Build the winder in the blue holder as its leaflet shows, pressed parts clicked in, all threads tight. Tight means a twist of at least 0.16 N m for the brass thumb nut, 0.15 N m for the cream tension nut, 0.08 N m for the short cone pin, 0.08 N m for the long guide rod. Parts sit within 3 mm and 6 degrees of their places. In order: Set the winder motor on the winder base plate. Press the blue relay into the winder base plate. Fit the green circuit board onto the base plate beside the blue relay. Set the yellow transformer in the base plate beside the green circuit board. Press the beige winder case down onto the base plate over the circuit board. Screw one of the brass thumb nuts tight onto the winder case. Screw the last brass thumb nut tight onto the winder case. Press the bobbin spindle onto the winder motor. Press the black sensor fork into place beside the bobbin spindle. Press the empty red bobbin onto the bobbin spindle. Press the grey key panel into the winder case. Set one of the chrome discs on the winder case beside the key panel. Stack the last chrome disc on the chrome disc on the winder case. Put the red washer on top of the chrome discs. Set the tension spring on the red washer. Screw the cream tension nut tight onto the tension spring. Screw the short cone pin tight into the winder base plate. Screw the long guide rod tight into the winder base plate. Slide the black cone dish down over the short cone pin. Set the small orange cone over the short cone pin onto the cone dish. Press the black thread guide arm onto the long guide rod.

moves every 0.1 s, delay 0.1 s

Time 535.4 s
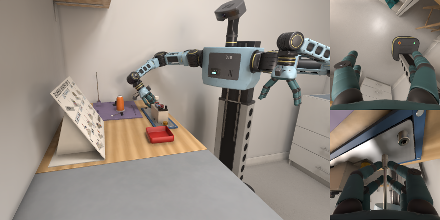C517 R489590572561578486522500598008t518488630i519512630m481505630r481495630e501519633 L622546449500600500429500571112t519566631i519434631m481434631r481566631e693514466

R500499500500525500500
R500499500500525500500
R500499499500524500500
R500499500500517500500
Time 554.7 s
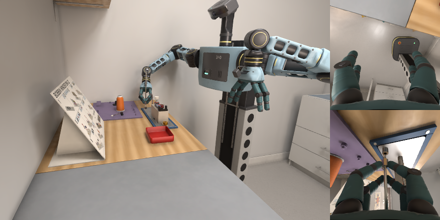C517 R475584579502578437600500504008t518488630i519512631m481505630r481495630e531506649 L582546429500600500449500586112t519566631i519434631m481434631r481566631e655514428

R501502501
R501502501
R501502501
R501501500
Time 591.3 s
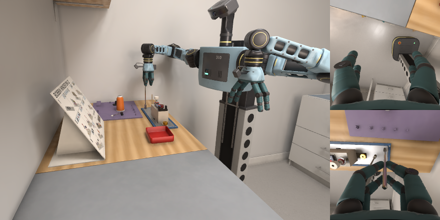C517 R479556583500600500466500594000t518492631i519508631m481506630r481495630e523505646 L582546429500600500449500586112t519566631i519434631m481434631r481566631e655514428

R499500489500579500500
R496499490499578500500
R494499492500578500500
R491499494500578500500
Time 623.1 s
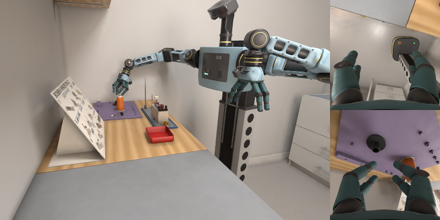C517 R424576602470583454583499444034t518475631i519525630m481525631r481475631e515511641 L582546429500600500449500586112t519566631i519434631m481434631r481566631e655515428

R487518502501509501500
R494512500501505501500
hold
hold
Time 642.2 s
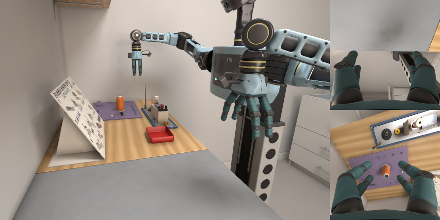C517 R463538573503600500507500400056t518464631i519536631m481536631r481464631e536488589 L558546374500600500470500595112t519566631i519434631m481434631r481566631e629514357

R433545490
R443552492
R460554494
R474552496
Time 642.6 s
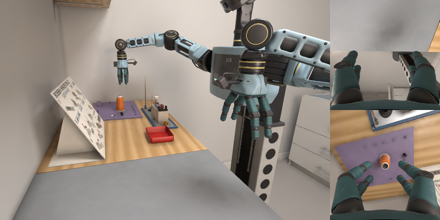C517 R440553570503600500507500400056t518464631i519536631m481536631r481464631e516488573 L558547374500600500470500595112t519566631i519434631m481434631r481566631e629515357

R486543498
R493533499
R498520500
hold
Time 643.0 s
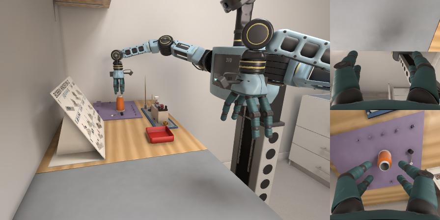C517 R434567570502600500507500400056t518464631i519536631m481536631r481464631e509496567 L558546374500600500470500595112t519566631i519434631m481434631r481566631e629515357

R501503501
hold
hold
hold
hold
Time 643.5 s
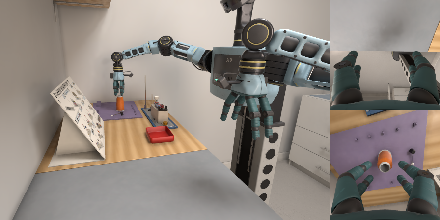C517 R434569570501600500507500400056t518464631i519536631m481536631r481464631e508496567 L558546374500600500470500595112t519566631i519434631m481434631r481566631e629515357

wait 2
R502504500500499501500
R502510500
R502515500500499501500
R501518500
R501518500
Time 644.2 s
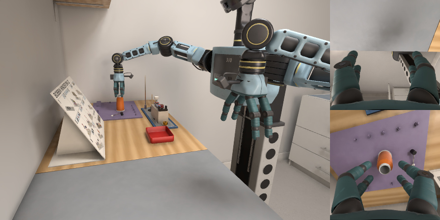C517 R434571570500600500508500400056t518464631i519536631m481536631r481464631e509497567 L558546374500600500470500595112t519566631i519434631m481434631r481566631e629515357

R501517500
R502514501
R501511501
R501508501
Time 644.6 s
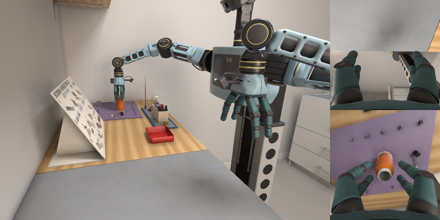C517 R434578570500600500508500400056t518464631i519536631m481536631r481464631e508499567 L558546374500600500470500595112t519566631i519434631m481434631r481566631e629515357

R501505500
hold
hold
R501500500
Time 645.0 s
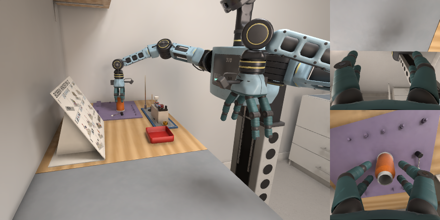C517 R434580570500600500508500400056t518464631i519536631m481536631r481464631e507500567 L558546374500600500470500595112t519566631i519434631m481434631r481566631e629515357

Rt500506500i500494500m500494500r500506500
Rt500512500i500488500m500488500r500512500
Rt500512500i500488500m500488500r500512500
Rt500512500i500488500m500488500r500512500
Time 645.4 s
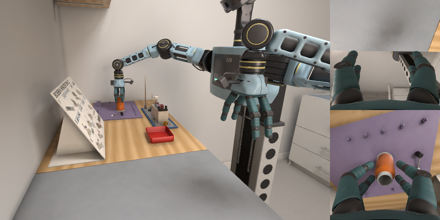C517 R434580570500600500508500400041t518472631i519529631m481529631r481471631e507501567 L558546374500600500470500595112t519566631i519434631m481434631r481566631e629515357

Rt500506500i500494500m500494500r500506500
Rt500505498i500492498m500492498r500508498
Rt500509496i500485495m500486495r500513495
Rt500511495i500482493m500483493r500516493
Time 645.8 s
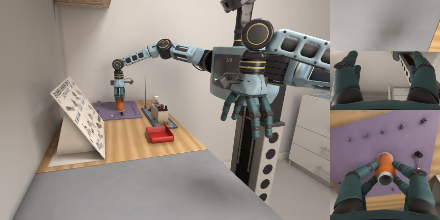C517 R434580570500600500508500400027t518479631i519522631m481522631r481479631e507501567 L558546374500600500470500595112t519566631i519434631m481434631r481566631e629515357

Rm500484494r500515494
Rt500510497r500514495
hold
hold
R502491500
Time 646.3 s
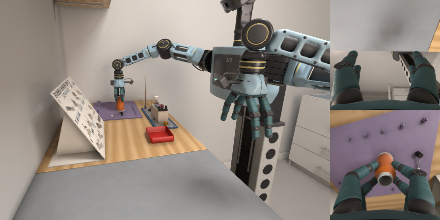C517 R434580570500600500508500400025t519480630i519521631m481521630r481481630e507501567 L558546374500600500470500595112t519566631i519434631m481434631r481566631e629515357

R502481500
R502468500
R501458500
R501451500t500511497i500483494m500484494r500515495
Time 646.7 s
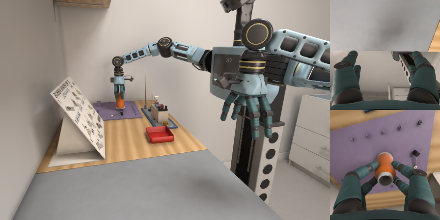C517 R434574570500600500508500400025t519480630i519521631m481521630r481481630e508498567 L558546374500600500470500595112t519566631i519434631m481434631r481566631e629515357

R501448500t500512496i500480492m500481493r500517493e507484501
R502450500t500514495i500478491m500479491r500520492
R502455500t500515495i500476490m500478491r500521491
R502464500i500477490
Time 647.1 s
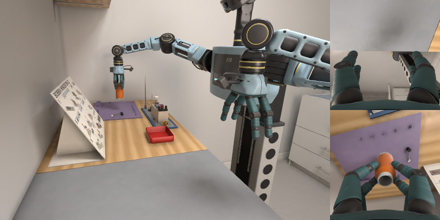C517 R434558570499600500508500400025t519480630i519521630m481520630r481481630e511492568 L558546374500600500470500595112t519566631i519434631m481434631r481566631e629515357

R501472500
R501483499
R501490500
hold
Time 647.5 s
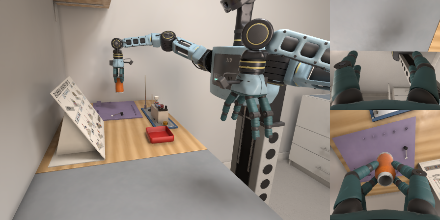C517 R434549570500600500508500400024t519480630i519521630m481520630r481481630e511489567 L558546374500600500470500595112t519566631i519434631m481434631r481566631e629515357

hold
hold
R511497497
R521495493
R537492488
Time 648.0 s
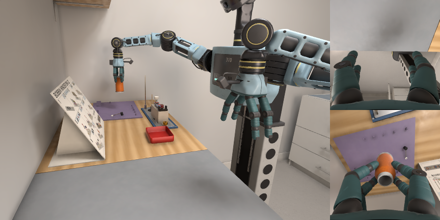C517 R435549570500600500508500400024t519480630i519521630m481520630r481481630e512489567 L558546374500600500470500595112t519566631i519434631m481434631r481566631e629515357

R549489485500501500500
R563486484e548493544
R570485486500502500500
R565486493
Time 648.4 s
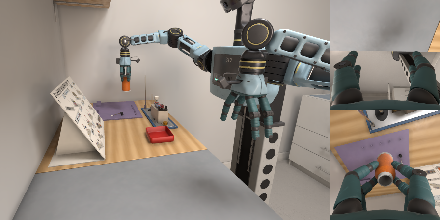C517 R448546565499600501507501400024t519480630i519521630m481520630r481481630e524484578 L558546374500600500470500595112t519566631i519434631m481434631r481566631e629515357

R555489500
R546491506499501498500
R541493509
R537494511500501498500
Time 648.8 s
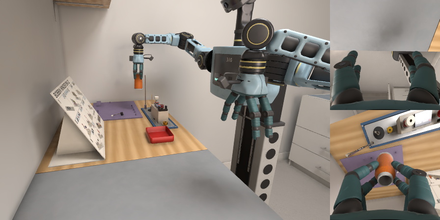C517 R467542563498600500506501400024t519480630i519520630m481520630r481481630e540489591 L558546374500600500470500595112t519566631i519434631m481434631r481566631e629515357

R535496514
R534497516
R532500518
R528511518500501499500t499514495i501477490m501478491r501521492
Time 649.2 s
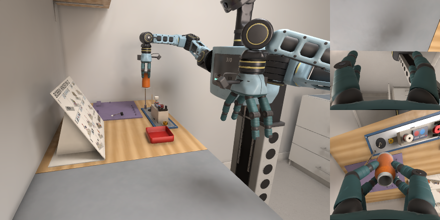C517 R479541566498600500505500400023t519481630i519520630m481520630r481481630e551490595 L558546374500600500470500595112t519566631i519434631m481434631r481566631e629514357

R522522517i501477490m501478491r501521492
R513528512i501477490m501478491r501521492
R505526507i501477490m501478491r501521491
R501518503i501477490m501478491r501521491
